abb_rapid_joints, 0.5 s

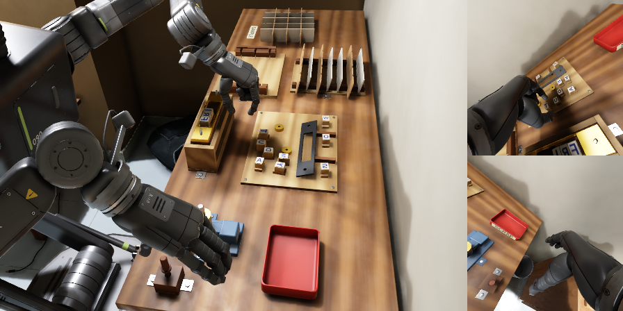R joints 103 66 -68 114 74 -87 46, 504 -296 992, 0 0 -100, 100 0 0, 96, tips 15 -12 123, 21 106 124, 4 106 125, -13 107 122, -28 104 102. L joints 122 46 -102 118 70 -76 77, 505 153 935, -1 0 -100, -100 -2 1, 17, tips 15 -25 124, 15 -69 125, 6 -44 73, -10 -40 66, -21 -39 60. Torso joints 184. Base. Camera 668 -618 1480, -18 73 -66, 98 19 -6
T_ROB_R: MoveAbsJ [102.5,65.7,-68.2,114.0,74.1,-87.1,46.1], vmax, fine, tool0;
T_ROB_R: g_MoveTo 96.0;
T_ROB_R: Set_thumb [14.9,-12.0,123.1];
T_ROB_R: Set_index [21.1,105.6,124.2];
T_ROB_R: Set_middle [3.9,106.3,125.3];
T_ROB_R: Set_ring [-12.5,106.7,121.6];
T_ROB_R: Set_little [-28.1,104.4,102.2];
T_ROB_L: MoveAbsJ [121.8,45.8,-102.2,118.4,70.2,-76.3,77.0], vmax, fine, tool0;
T_ROB_L: g_MoveTo 16.5;
T_ROB_L: Set_thumb [14.9,-24.9,124.1];
T_ROB_L: Set_index [15.3,-68.8,125.2];
T_ROB_L: Set_middle [6.1,-44.1,73.5];
T_ROB_L: Set_ring [-9.8,-40.5,65.7];
T_ROB_L: Set_little [-21.0,-39.1,59.7];
Set_torso [184.2];
Set_base [0.0,0.0,0.0];

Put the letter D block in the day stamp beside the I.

T_ROB_R: MoveAbsJ [102.7,65.8,-68.0,114.2,74.2,-87.2,46.2], vmax, fine, tool0;
T_ROB_L: MoveAbsJ [112.5,38.4,-104.9,105.7,61.7,-69.2,77.2], vmax, fine, tool0;
T_ROB_L: g_MoveTo 16.6;
T_ROB_L: Set_thumb [15.1,-25.3,124.2];
T_ROB_L: Set_index [15.2,-67.6,125.0];
T_ROB_L: Set_middle [6.1,-43.2,74.2];
T_ROB_L: Set_ring [-9.8,-39.9,65.7];
T_ROB_L: Set_little [-21.4,-39.2,59.0];
Set_base [0.1,0.1,0.0];
